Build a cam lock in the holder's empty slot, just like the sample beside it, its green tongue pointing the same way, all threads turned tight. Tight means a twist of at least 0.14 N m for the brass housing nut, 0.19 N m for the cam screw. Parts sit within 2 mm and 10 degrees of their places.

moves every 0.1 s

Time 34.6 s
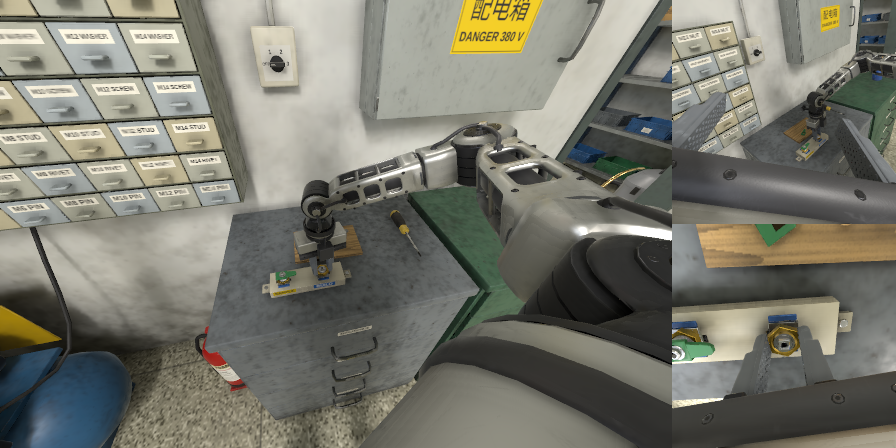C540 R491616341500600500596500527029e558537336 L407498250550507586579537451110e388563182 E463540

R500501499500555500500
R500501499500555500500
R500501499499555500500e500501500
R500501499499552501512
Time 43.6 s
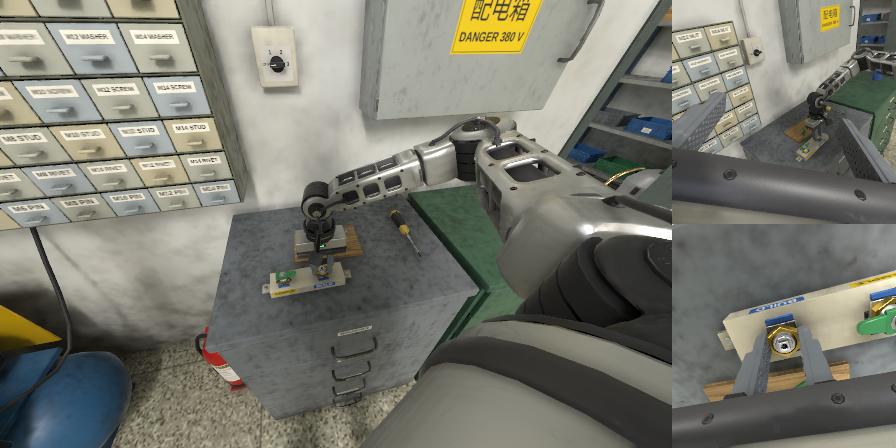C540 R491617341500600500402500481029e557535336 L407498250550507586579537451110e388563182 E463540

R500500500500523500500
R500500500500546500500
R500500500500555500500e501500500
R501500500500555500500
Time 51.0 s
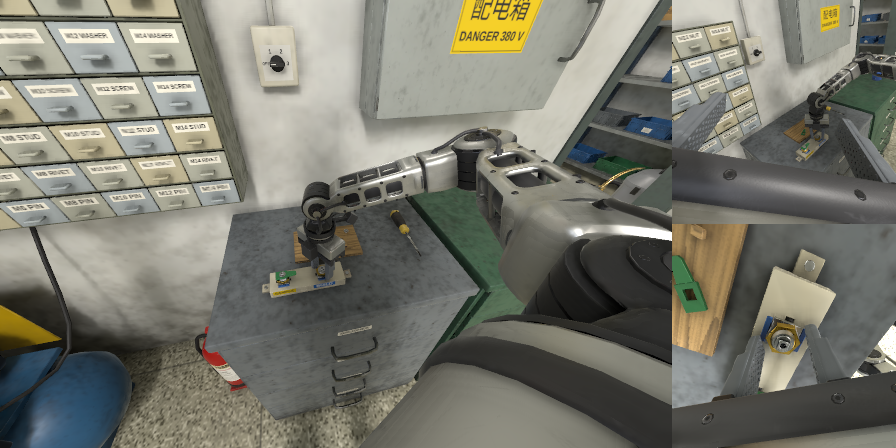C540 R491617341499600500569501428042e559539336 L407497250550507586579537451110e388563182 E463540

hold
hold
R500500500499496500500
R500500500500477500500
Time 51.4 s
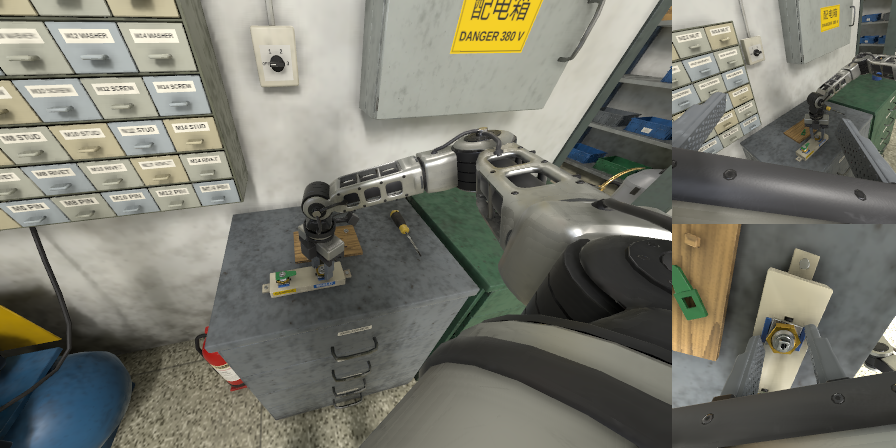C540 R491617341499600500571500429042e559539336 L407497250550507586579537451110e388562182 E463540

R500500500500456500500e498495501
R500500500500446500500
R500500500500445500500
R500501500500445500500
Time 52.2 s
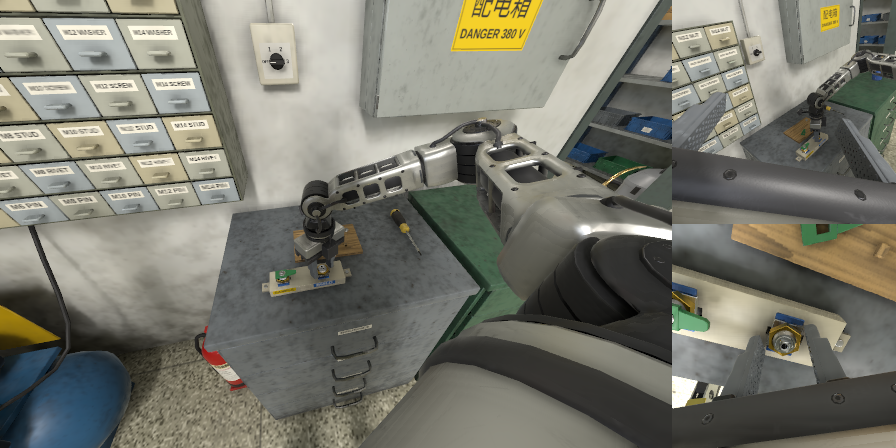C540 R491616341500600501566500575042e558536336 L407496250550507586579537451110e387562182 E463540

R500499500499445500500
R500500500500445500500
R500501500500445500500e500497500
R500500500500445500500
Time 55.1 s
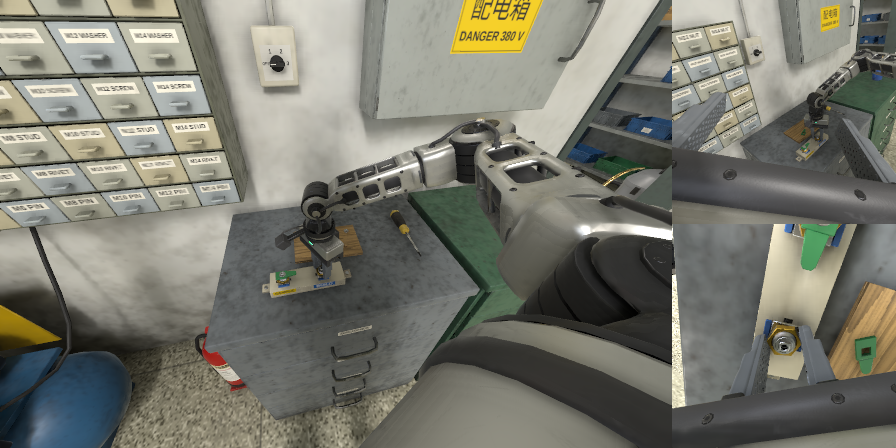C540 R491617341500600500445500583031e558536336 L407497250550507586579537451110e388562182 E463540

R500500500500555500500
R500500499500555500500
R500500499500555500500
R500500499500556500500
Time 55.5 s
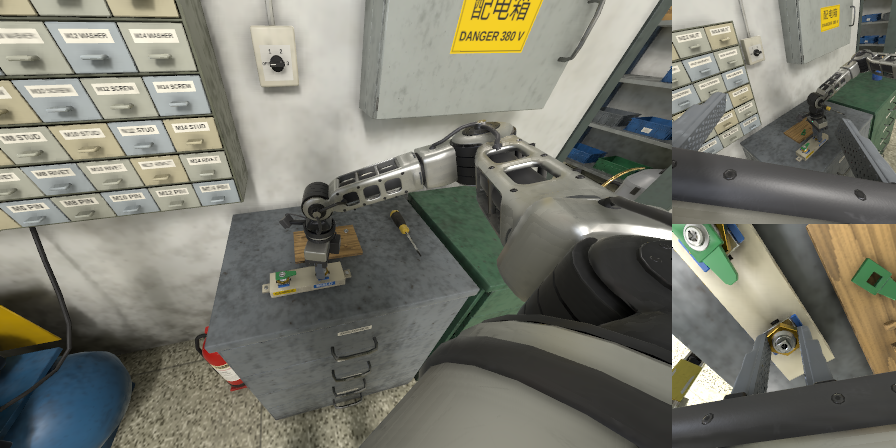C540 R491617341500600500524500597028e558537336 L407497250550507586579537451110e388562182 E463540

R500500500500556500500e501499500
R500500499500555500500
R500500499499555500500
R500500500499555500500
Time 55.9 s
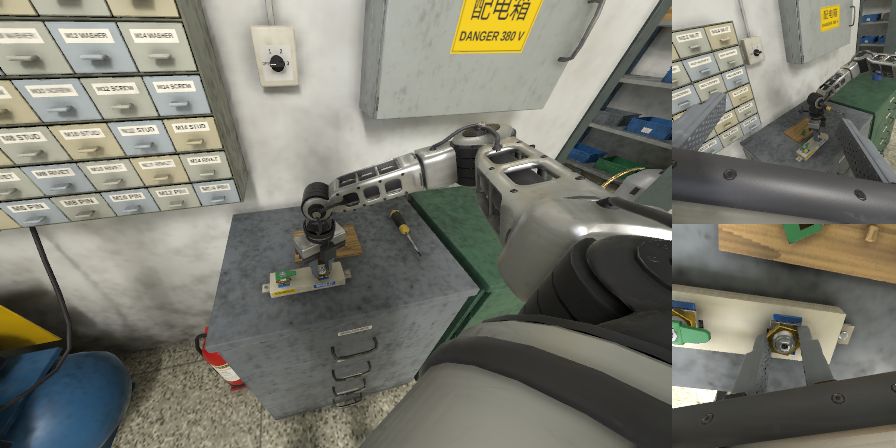C540 R491617341500600500589500546029e558537336 L407498250550507586579537451110e388562182 E463540

R501500500500555500500
R501500500500555500500e500500500
R500500499499555500500
R500500499499556499500
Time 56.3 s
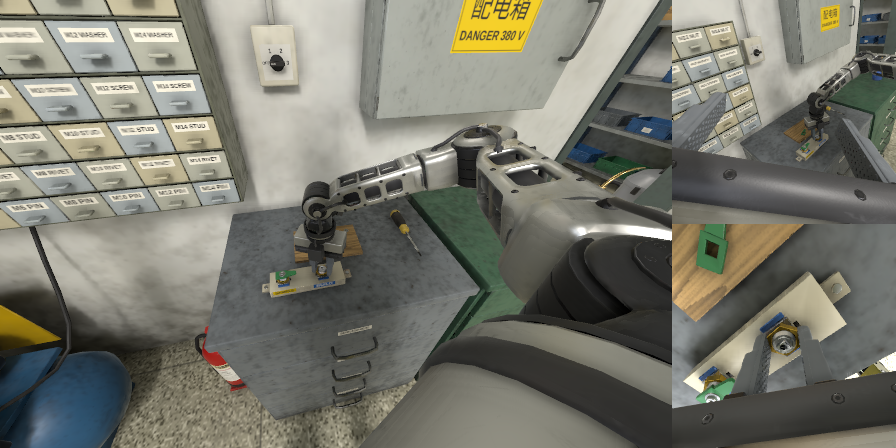C540 R491617341499600500594501466029e559538336 L407497250550507586579537451110e388562182 E463540

R500500500500552499513
R500500499500532500500
hold
R500500500500502500500
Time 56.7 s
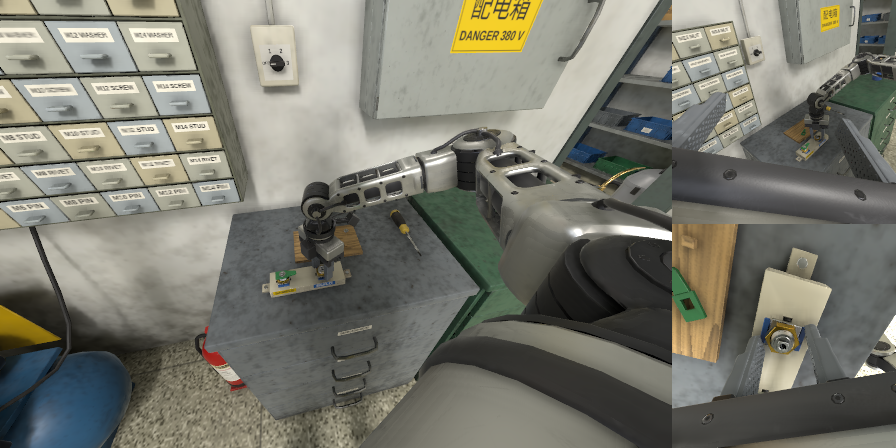C540 R491617341500600500566500425042e559539336 L407497250550507586579537451110e388562182 E463540

R500500501500496500500
R500500500500476500500
R500500500500456500500e498495501
R500500500500447500500
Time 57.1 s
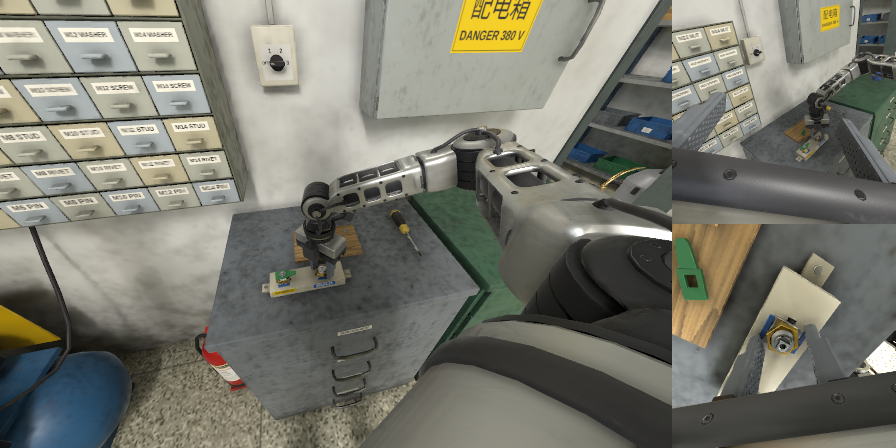C540 R491617341500600500587500451042e559538336 L407497250550507586579537451110e387562182 E463540

R500500500500445500500
R500500500500445500500
R500500500500445500500
R500500500500445500500e500497500
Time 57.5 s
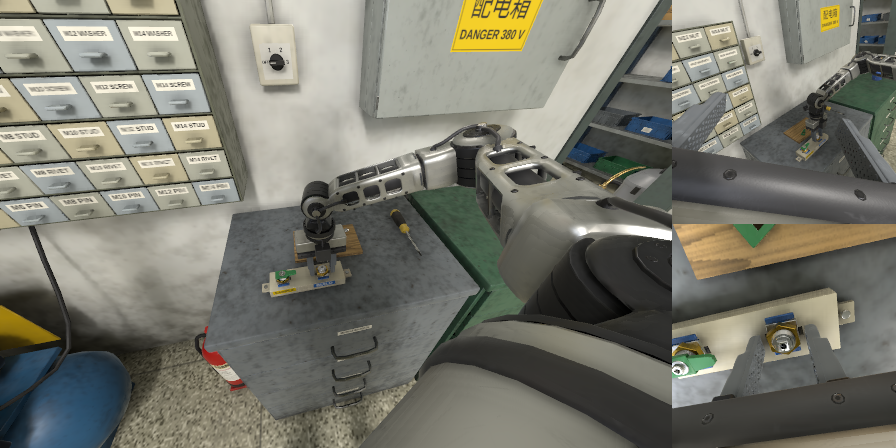C540 R491617341500600500598500522042e558537336 L407497250550507586579537451110e387562182 E463540

R500500500500445500500
R500500501500445501500
R500500500500445500500e498495501
R500500500500445500500
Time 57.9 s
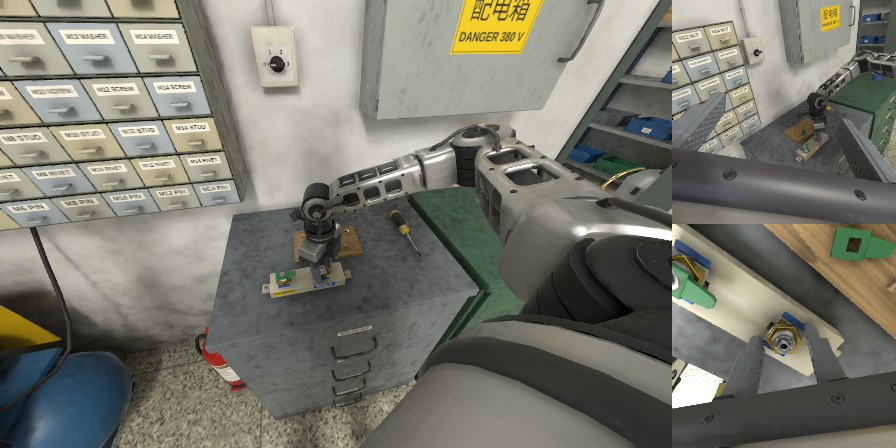C540 R491617341500600500540500592042e558536336 L407498250550507586579537451110e388563182 E463540

R499500500500444500500
R500500500500445500500
R500500500500445500500
R500500500500445500500e500497500
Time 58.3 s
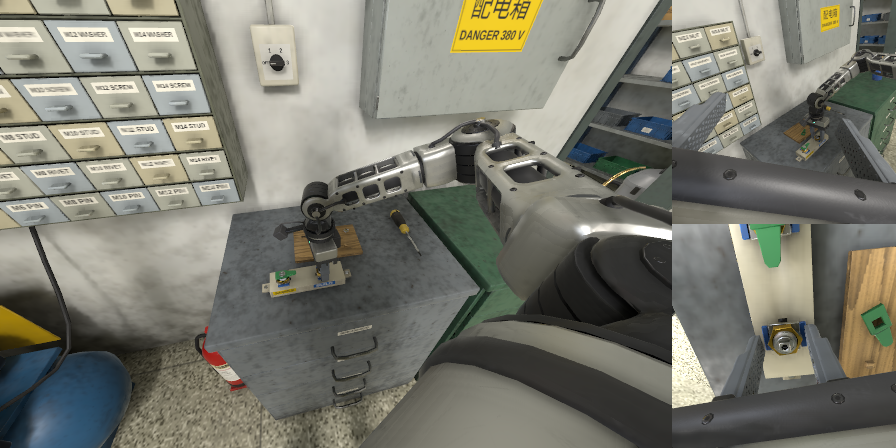C540 R491617341500600500458500591042e557536336 L407497250550507586579537451110e387562182 E463540

R500500500500445500500
R500500500500445500500
R500500500500445500500
R500500500500445500500e498496501
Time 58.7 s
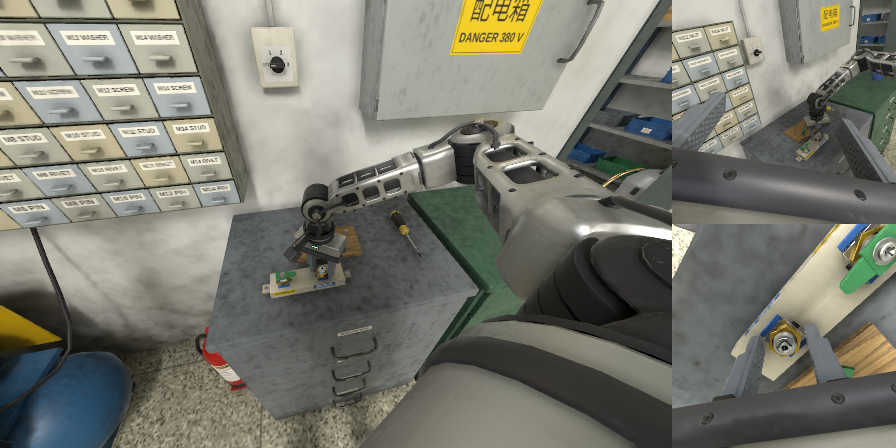C540 R491618341500600500405500530042e557536336 L407498250550507586579537451110e388563182 E463540

R500500500500448500500
R500499500500468500500
R500499500500489500500
hold
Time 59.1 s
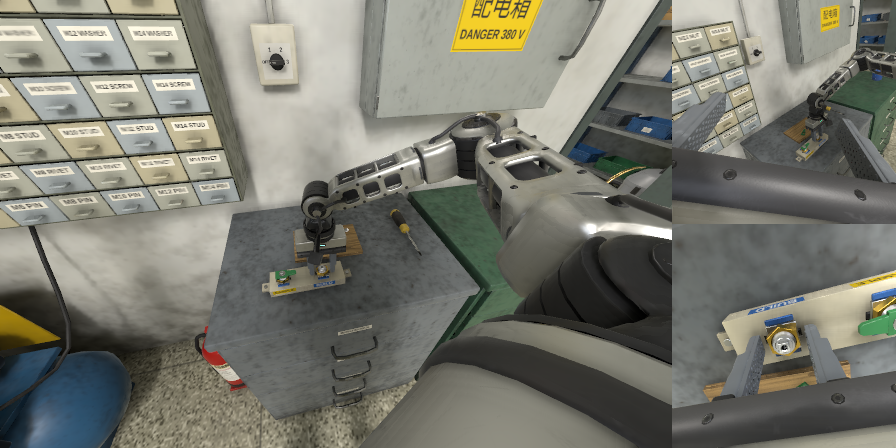C540 R491616341500600500402500481042e557533337 L407497250550507586579537451110e387562182 E463540

R500501500500500500460
R500501500500500500460
R500500500499500500471
hold
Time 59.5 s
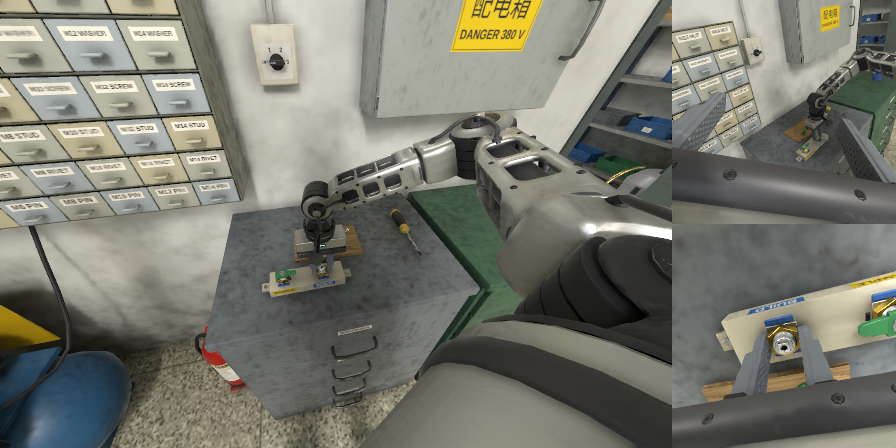C540 R491617341500600500402500480029e557534337 L407497250550507586579537451110e387562182 E463540

hold
hold
R501500500500523500500
R501500500500546500500
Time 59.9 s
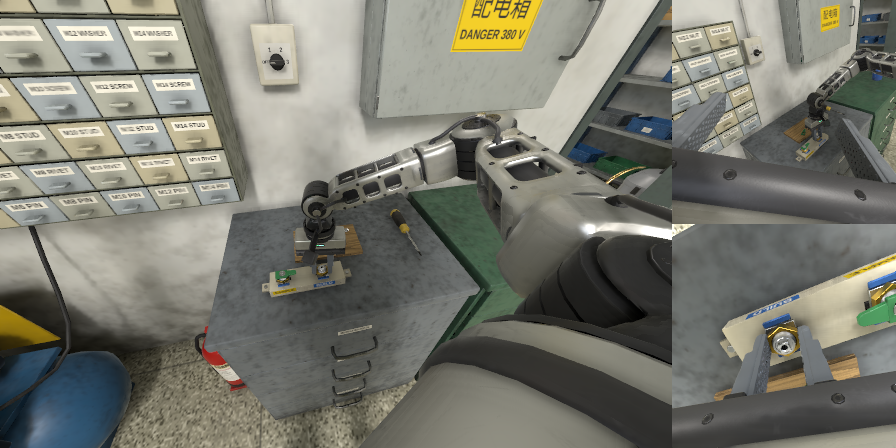C540 R491617341500600500400500504029e557534336 L407497250550507586579537451110e387562182 E463540

R500500500500554500500
R500500500500555500500e499500500
R500500500500555500500
R500500500500554500500
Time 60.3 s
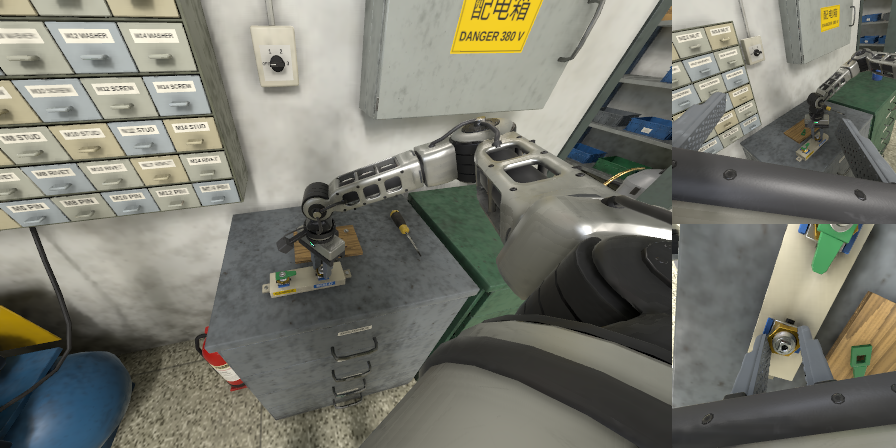C540 R491617341500600500435500576029e558535336 L407497250550507586579537451110e388562182 E463540

R500500500500554500500
R500500499500554500500e501499500
R500500499500555500500
R500500499499555500500
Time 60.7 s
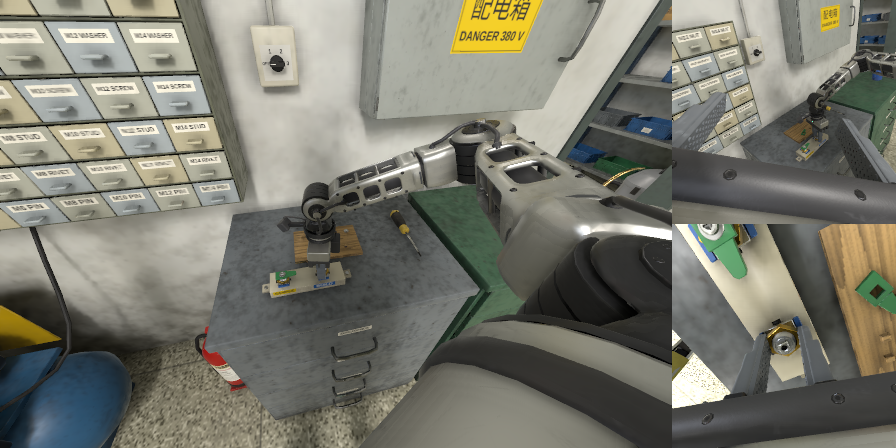C540 R491617341500600501512499599029e558536336 L407497250550507586579537451110e388562182 E463540

R500500499499554500500
R501500499499554500500
R500500499500555500500e500500500
R500500499500555499500
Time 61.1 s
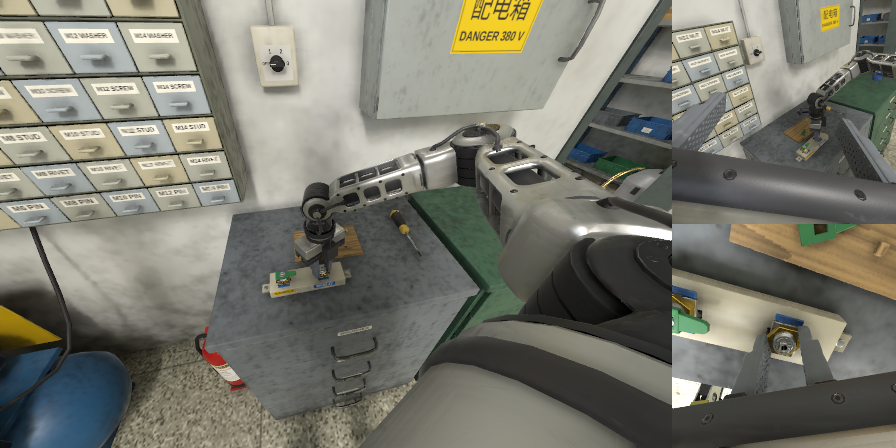C540 R491618341500600501581500558029e558537336 L407498250550507586579537451110e388563182 E463540

R500500499499554500500
R500500499499554500500
R501500499500554500500
R500500499500553500500e501499500
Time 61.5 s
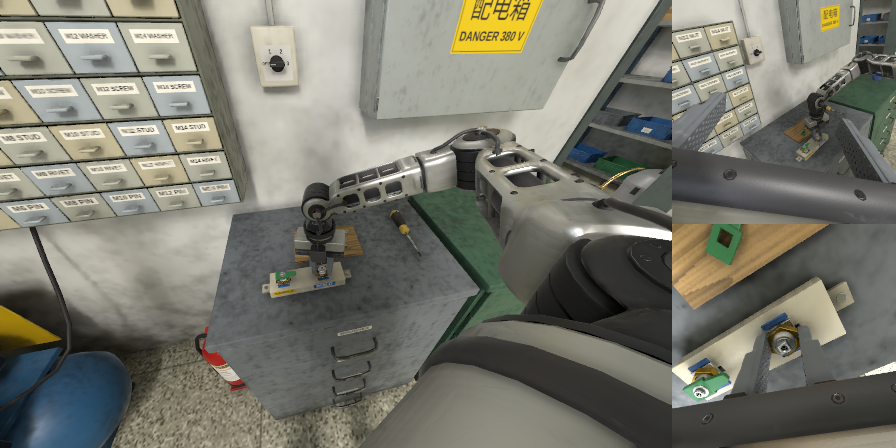C540 R491618341500600501598501481029e559539336 L407498250550507586579537451110e388563182 E463540

R500500499499547500500
R500500499499540500500
R500500499499533500500
R500500499499527500500
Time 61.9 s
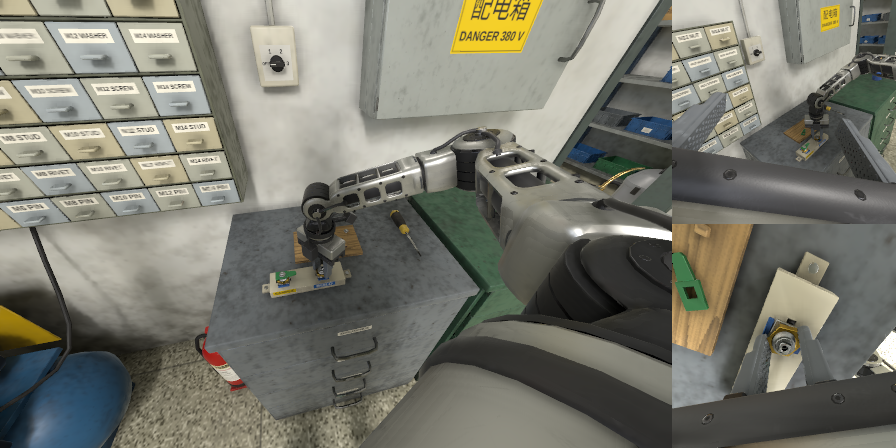C540 R491618341500600500572500431029e559539336 L407498250550507586579537451110e388563182 E463540

R500500499500523500500
R500500499500519500500
R500500499499512500500
hold
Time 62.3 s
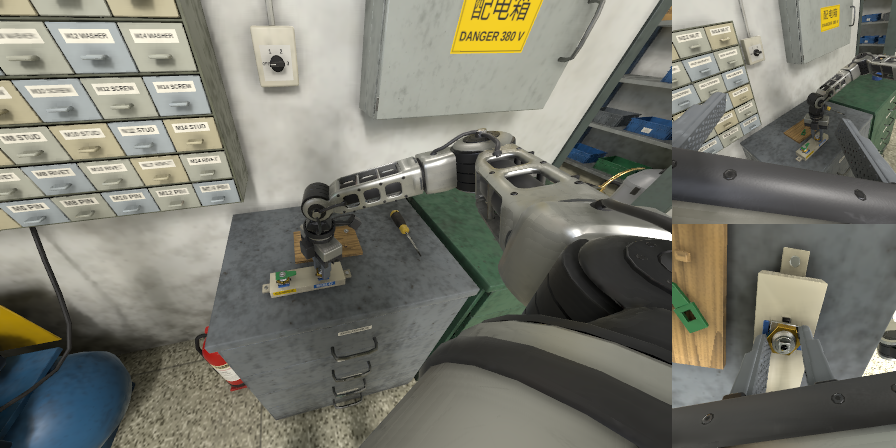C540 R491618341500600500556500417030e559540336 L407498250550507586579537451110e388563182 E463540

hold
R501500499500502500514
hold
hold
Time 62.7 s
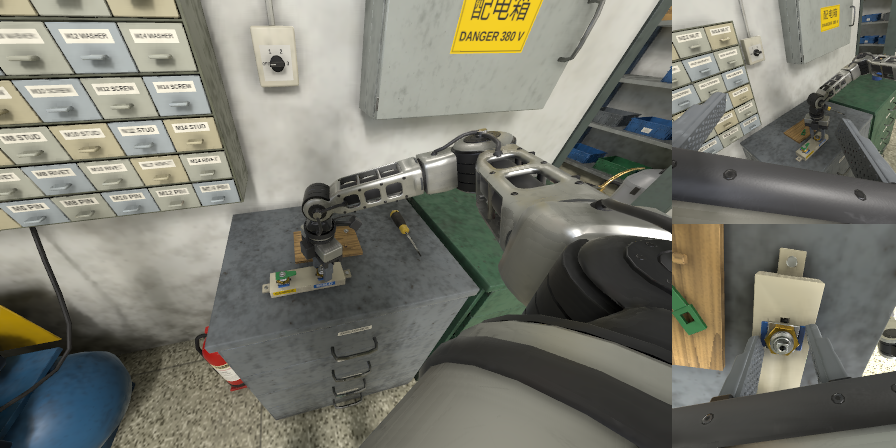C540 R491618341500600500555500416043e559540336 L407498250550507586579537451110e388563182 E463540

hold
R499499501
R499491501
R499482502500499500500
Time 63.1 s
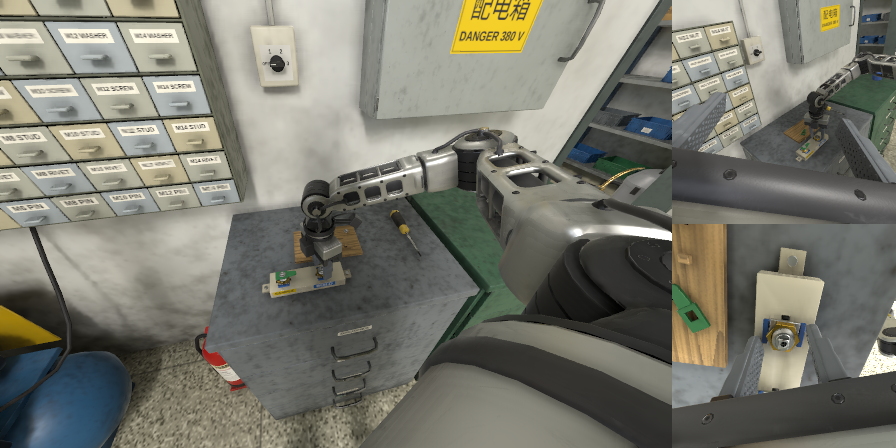C540 R491615341500600500555500416043e559539336 L407498250550507586579537451110e388563182 E463540

R498476511500497500500
R496476523500494500500
R493485536500493500500e489491503
R491496544500493500500
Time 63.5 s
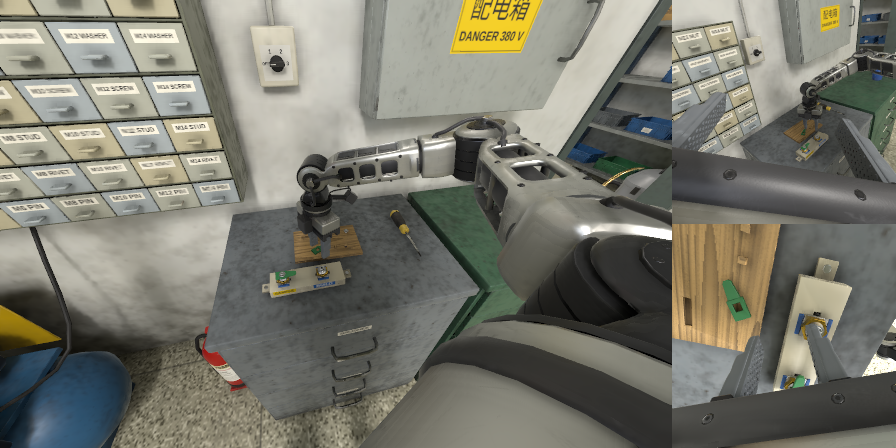C540 R488607353500600500562500421043e558535336 L407497250550507586579537451110e388562182 E463540

R492505541500494500500
R494512532500495500500
R496515519
R498515508
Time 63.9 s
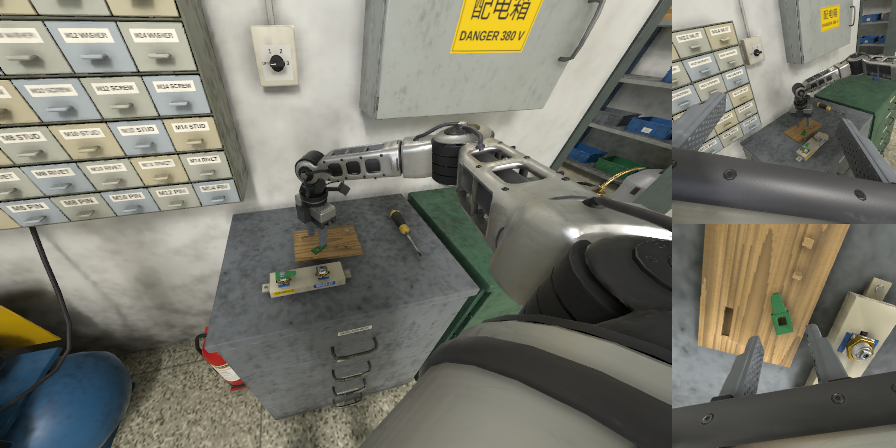C540 R486612365500600499566500425043e550537337 L407497250550507586579537451110e388562182 E463540

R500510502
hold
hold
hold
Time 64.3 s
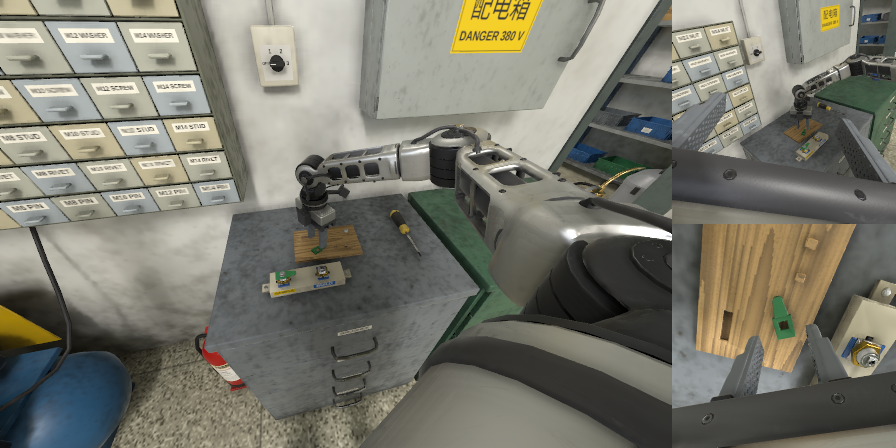C540 R486613365500600500566500425043e550538337 L407497250550507586579537451110e388562182 E463540

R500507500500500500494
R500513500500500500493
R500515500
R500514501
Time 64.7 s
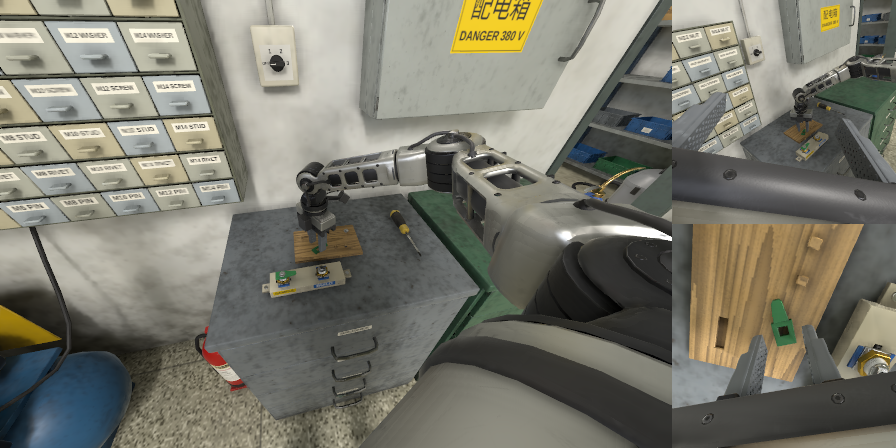C540 R486619365500600500566500425036e549540337 L407497250550507586579537451110e388562182 E463540

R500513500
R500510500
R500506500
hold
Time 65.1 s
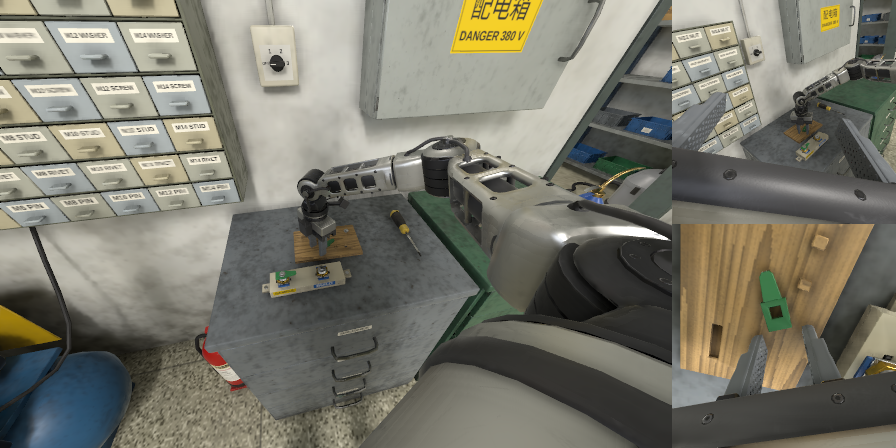C540 R486622365500600500566500425036e548543337 L407497250550507586579537451110e388562182 E463540

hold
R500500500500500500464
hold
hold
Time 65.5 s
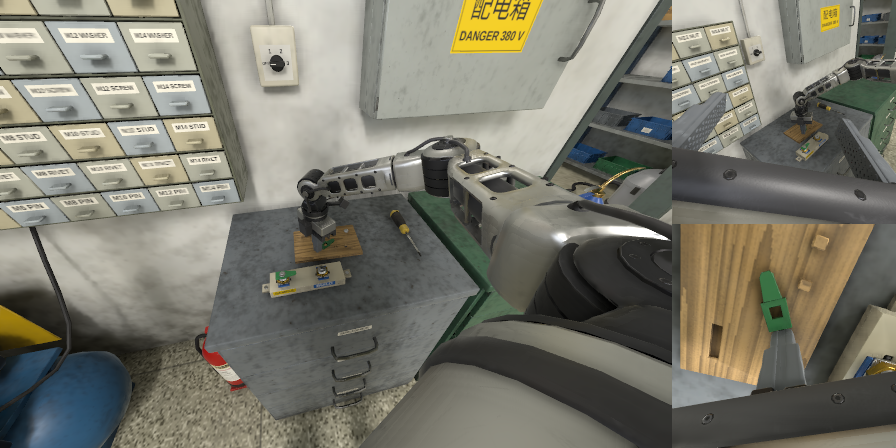C540 R486622365500600500566500425000e548543337 L407497250550507586579537451110e388562182 E463540

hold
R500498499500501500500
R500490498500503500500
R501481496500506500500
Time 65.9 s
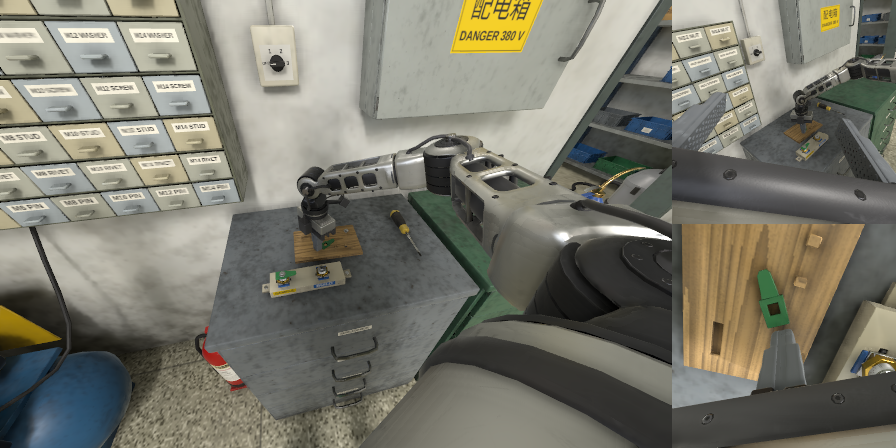C540 R486619365500600500564500423000e548542337 L407497250550507586579537451110e388562182 E463540

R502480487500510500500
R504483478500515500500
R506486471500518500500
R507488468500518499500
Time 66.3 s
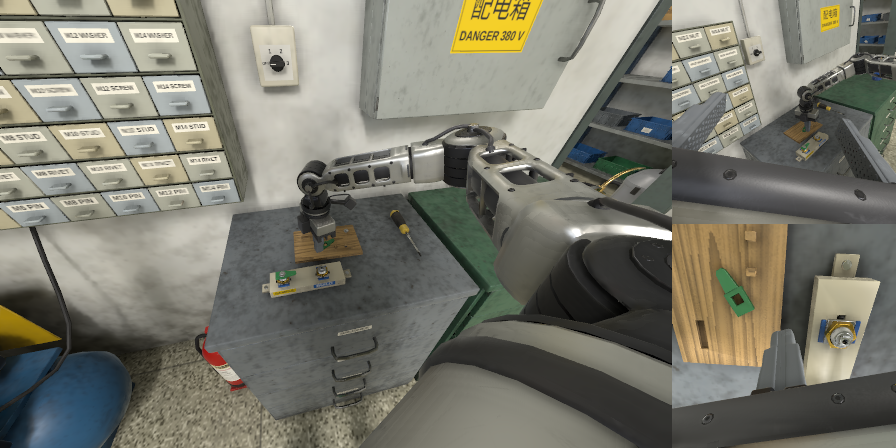C540 R488612354500600500544501410000e555538337 L407497250550507586579537451110e388562182 E463540

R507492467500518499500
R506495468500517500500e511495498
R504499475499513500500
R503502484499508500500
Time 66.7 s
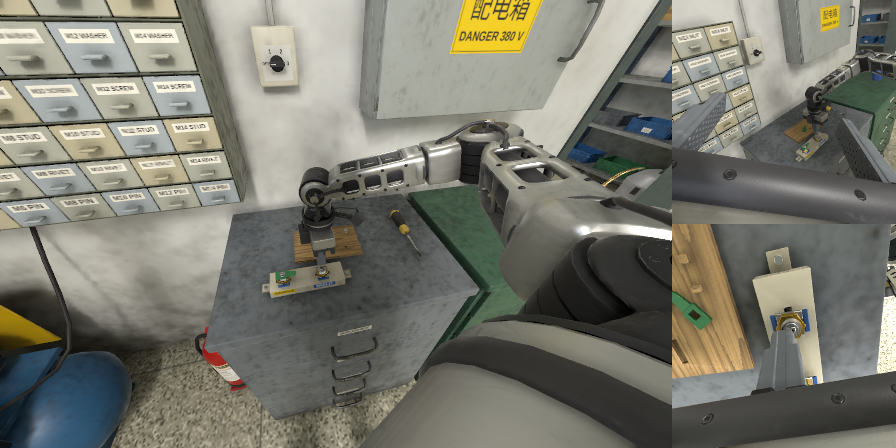C540 R490610342500600501523501403000e559536336 L407497250550507586579537451110e388562182 E463540

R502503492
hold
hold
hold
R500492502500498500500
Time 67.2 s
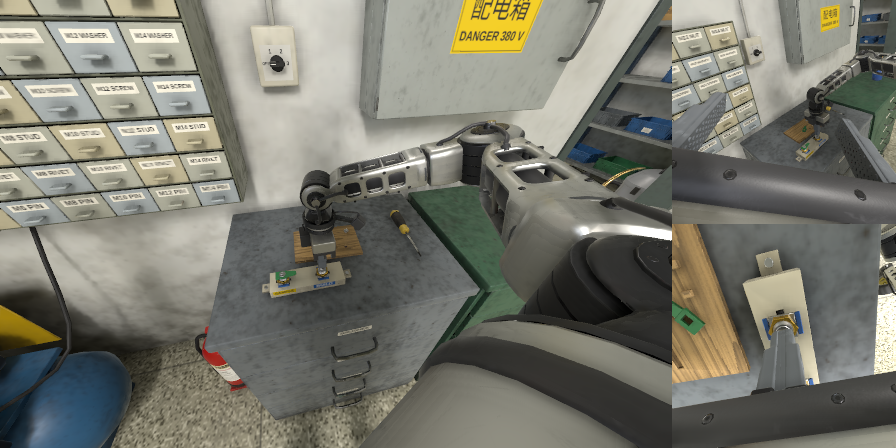C540 R491611341500600500523500403000e560537336 L407497250550507586579537451110e388562182 E463540

R500484507500494500527
R499488519500488500500
R499497530500484500527
R499503537500482500500
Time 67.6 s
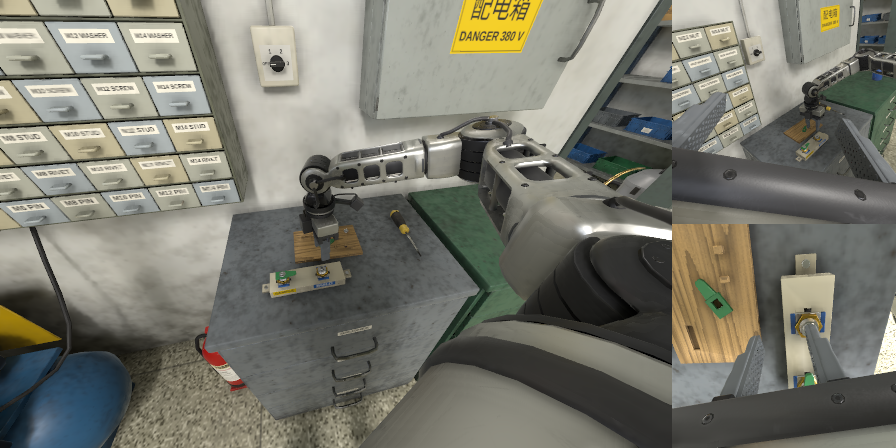C540 R491607351500600500541500409042e560535336 L407497250550507586579537451110e388562182 E463540

R499507538500482500500
R499510537500481500500
R499512534501482500500
R500513525501487500500
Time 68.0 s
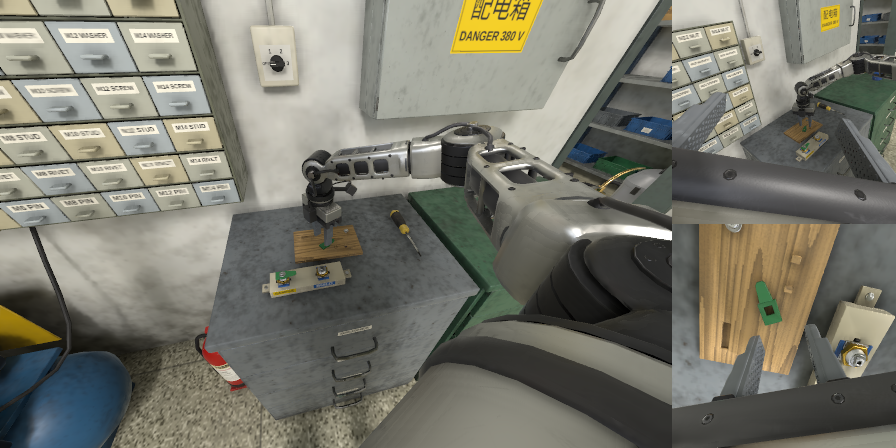C540 R490611366500600500563500423042e554537337 L407497250550507586579537451110e388562182 E463540

R500511516501493500500
R500506507
hold
R500500501500500500500
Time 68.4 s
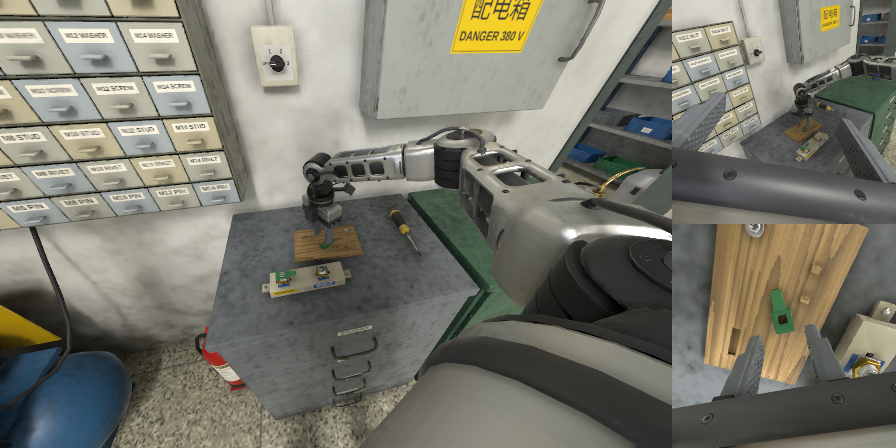C540 R490614369500600500566500425042e552539337 L407497250550507586579537451110e388562182 E463540

hold
R500500500
R500501499500500500495
R501507501
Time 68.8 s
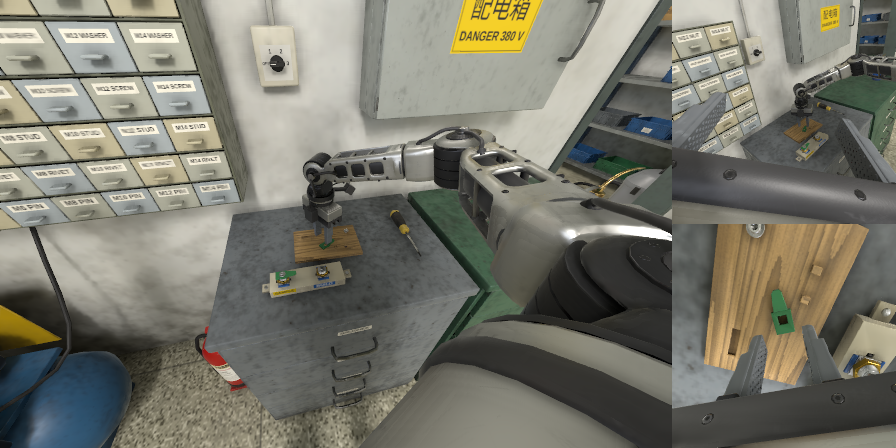C540 R490614369500600500566500425037e552539337 L407497250550507586579537451110e388562182 E463540

R502513502
R502515501
R501514500
R500512500
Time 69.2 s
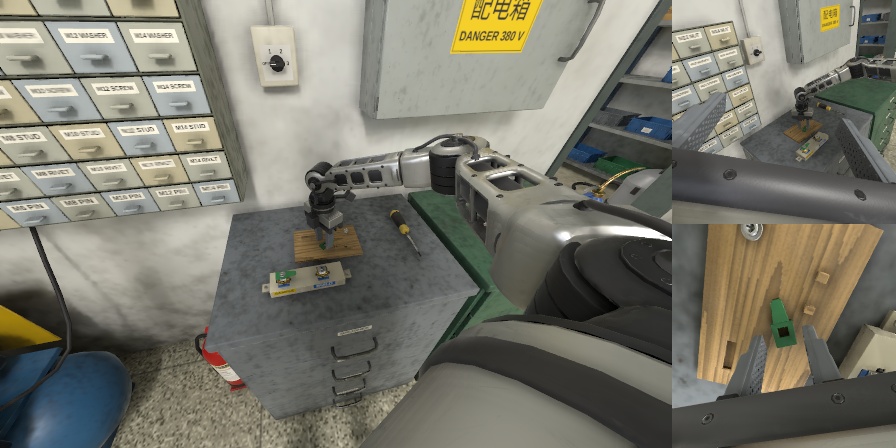C540 R491620370500600500566500425037e551542337 L407497250550507586579537451110e388562182 E463540

R500510500
R500506500
hold
hold
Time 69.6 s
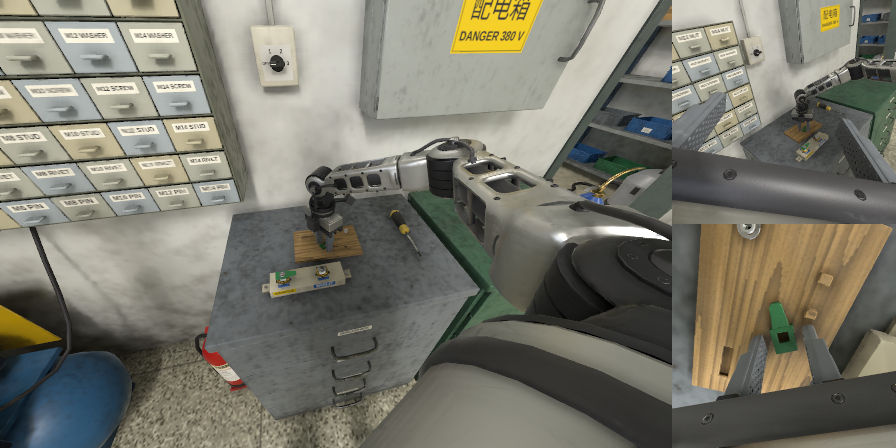C540 R491623370500600500566500425037e550543337 L407497250550507586579537451110e388562182 E463540

R500500500500501500463
hold
hold
hold
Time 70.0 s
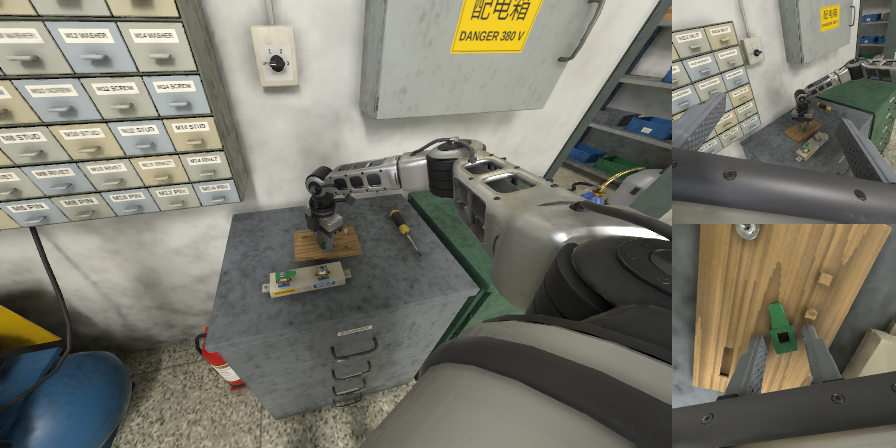C540 R491623370500600500566500425033e550543337 L407497250550507586579537451110e388562182 E463540

hold
hold
R500498500
R500489499500502500500
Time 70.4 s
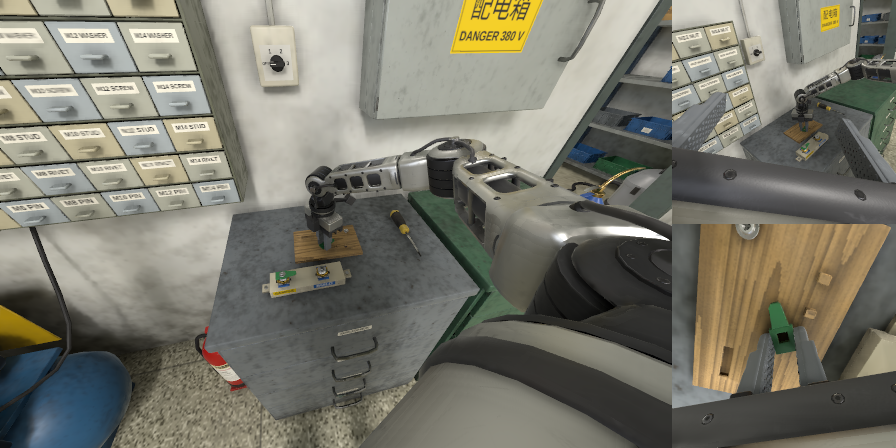C540 R491622369500600500566500424021e550543337 L407497250550507586579537451110e388562182 E463540

R500481495500505500500e506488501
R499479484500510500500e510487500
R499482472500515500500e514490499
R499485465500518500500e515492498
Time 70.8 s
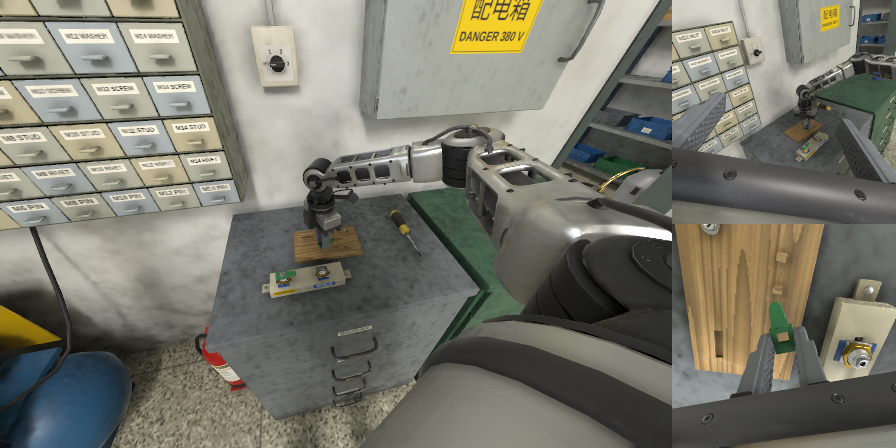C540 R490613361500600501551501414021e554538337 L407497250550507586579537451110e388562182 E463540

R499488461500519500500e513494498
R498491460499519500500e508494499
R498496462499517500500
R499500471499513500500
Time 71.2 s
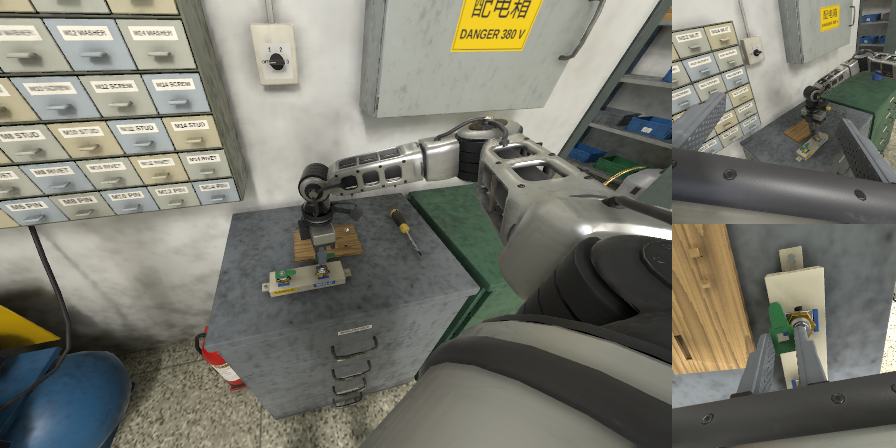C540 R490609344500600501527501404021e559535336 L407497250550507586579537451110e387562182 E463540

R500503482500508500500
R500503491
R499501497499501500500
hold
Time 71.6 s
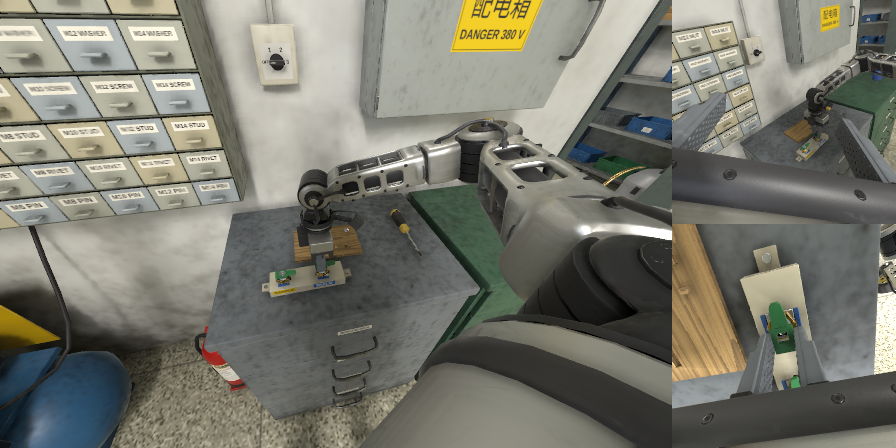C540 R490610341500600500522500402021e559536336 L407497250550507586579537451110e387562182 E463540

R500500501500500500500
hold
R500503501
R500505501
R500506500
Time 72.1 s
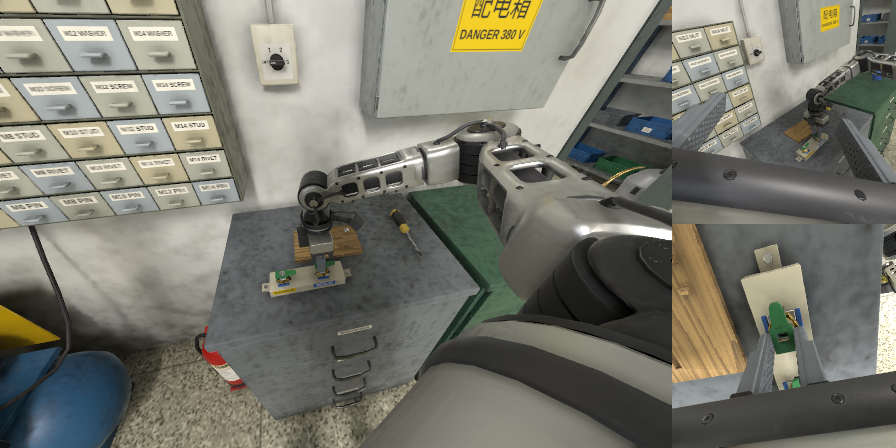C540 R490611341500600500522500402021e559536336 L407497250550507586579537451110e387562182 E463540

R500505500
R500505500
R500506500
R500505500
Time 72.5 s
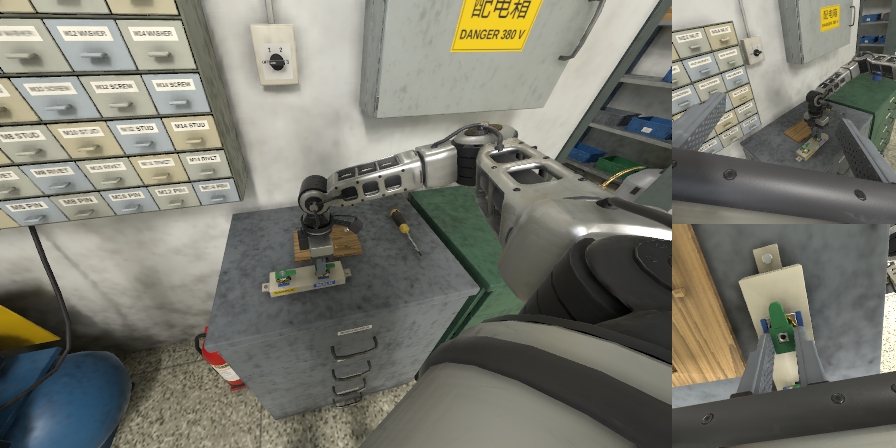C540 R490614341500600500522500402021e558537336 L407497250550507586579537451110e387562182 E463540

R500500500
hold
hold
hold
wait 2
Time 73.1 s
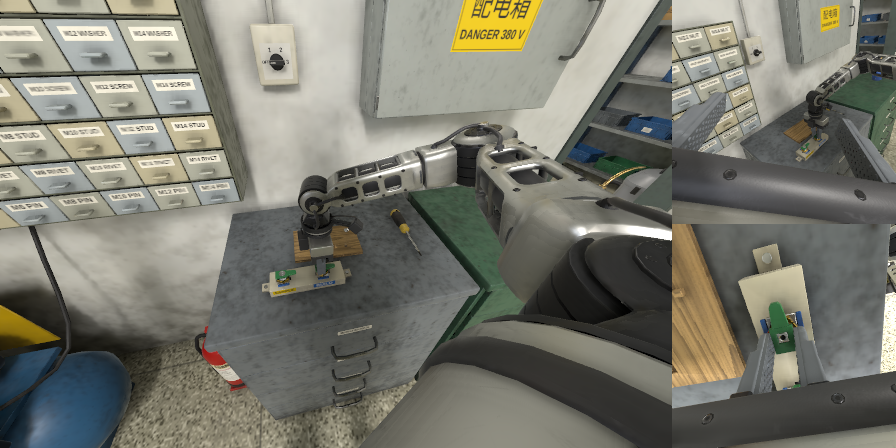C540 R490614341500600500522500402021e558537336 L407497250550507586579537451110e387562182 E463540

R500500500500500500515
hold
hold
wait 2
R500493500500496500500
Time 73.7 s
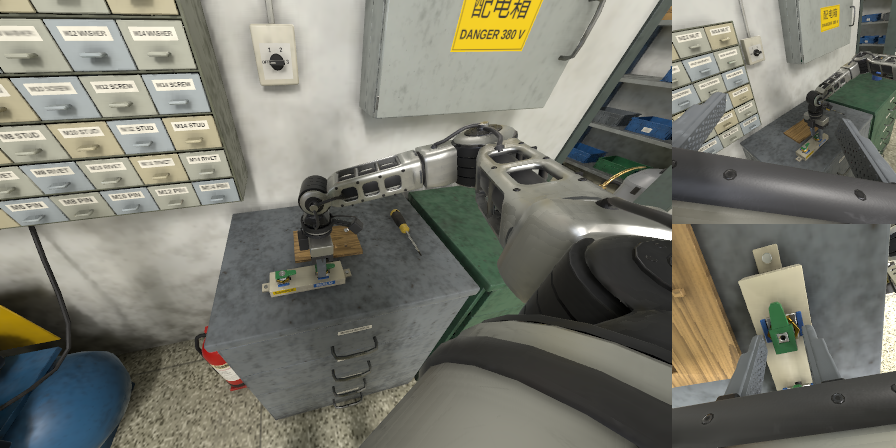C540 R490614341500600500522500402036e558537336 L407497250550507586579537451110e387562182 E463540

R500485501500491500500
R504483510500480500500
R509487522500467500504
R513490532500460500500
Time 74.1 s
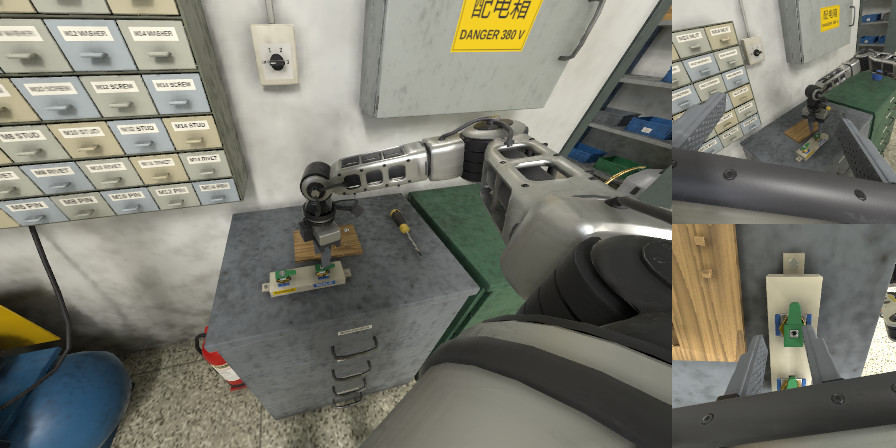C540 R492607346500600500550500413040e561535336 L407497250550507586579537451110e387562182 E463540

R515493537500458500500
R515495537500457500500
R515497537500456500500
R515500538501456500500e500499500
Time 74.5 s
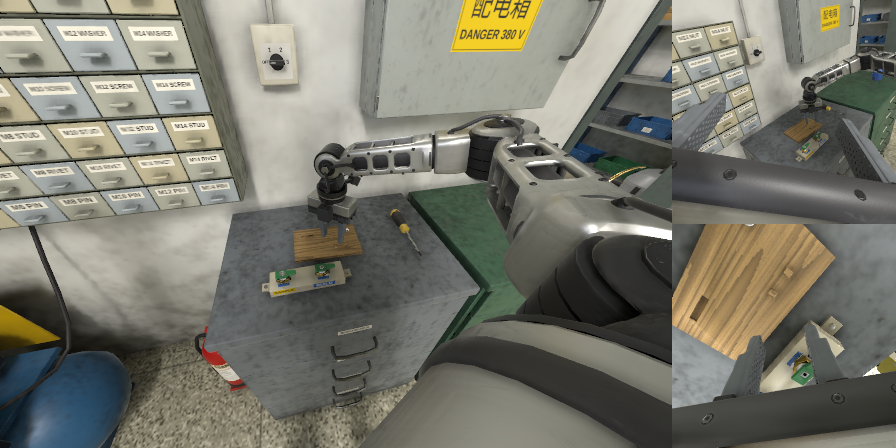C540 R498605362500600499592500461040e563534335 L407497250550507586579537451110e387562182 E463540

R515502538501457500500e496498501
R515504537500457500500
R515506537500457500500
R512507531501462500500
